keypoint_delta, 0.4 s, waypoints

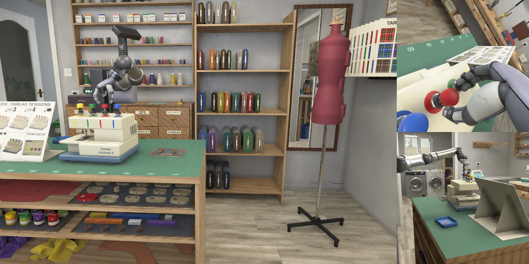R -433 114 1213, 0 100 0, -99 0 -17, 38, tips 12 14 105, 20 65 105, 5 64 105, -8 34 56. Base. Camera 388, 0 21 98, 100 0 0

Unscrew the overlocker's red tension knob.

R501515500504499501495499499t500500500i500501500m500501500r500500500 B500500500
